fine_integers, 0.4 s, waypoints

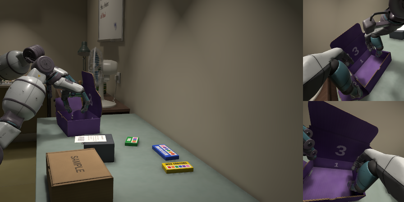R 652 -141 120, 18 8 -98, 80 -59 10, 41, tips 22 27 153, 30 88 155, 6 89 154. L 657 36 169, 7 -12 -99, -78 61 -13, 98, tips 21 0 153, 30 -117 156, 6 -120 154. Base. Camera 10 -1364 416, 67 72 -18, 74 -67 4
65157,-14063,11978,27717,14246,3113,4104,2170,2662,15295,2961,8753,15474,581,8858,15425,65710,3555,16941,-13647,28094,-2241,9844,2138,35,15332,2951,-11734,15575,600,-11963,15432,0,0,0

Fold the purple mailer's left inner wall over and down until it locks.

67767,-11320,6404,26710,17235,2308,3430,2179,3227,15198,2959,8110,15372,583,8518,15325,67232,4165,17084,-13223,27658,-2723,6934,2127,-1688,15328,2955,-10534,15449,604,-10171,15432,7,4,-2
